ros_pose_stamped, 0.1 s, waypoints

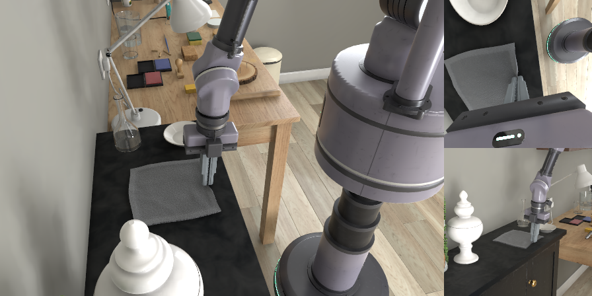R 318 363 918, 6 7 -100, -69 -71 -9, 3. Camera -26 846 1498, 41 -65 -64, -85 -53 0
pose: {position: {x: 0.3184, y: 0.3629, z: 0.9176}, orientation: {x: -0.926, y: 0.375, z: -0.017, w: 0.043}}
gripper: {position: 0.0025}

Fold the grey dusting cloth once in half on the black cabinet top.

pose: {position: {x: 0.3189, y: 0.3658, z: 0.9156}, orientation: {x: -0.925, y: 0.376, z: -0.018, w: 0.039}}
gripper: {position: 0.0004}
